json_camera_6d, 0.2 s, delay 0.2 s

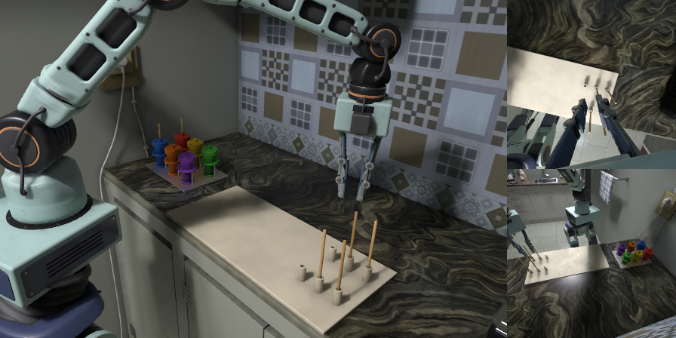R 196 37 787, -3 91 42, 94 17 -29, 23. Base. Camera 560, 2 -91 -42
{"arm": {"position": [0.196, 0.037, 0.787], "rotation": [0.334, -0.390, 0.858, 0.942, 0.169, -0.290], "gripper": 0.023}, "base": [0.000, 0.000, 0.000]}

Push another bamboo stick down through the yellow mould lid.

{"arm": {"position": [0.209, 0.050, 0.779], "rotation": [0.335, -0.390, 0.858, 0.942, 0.161, -0.294], "gripper": 0.023}, "base": [0.000, 0.000, 0.000]}
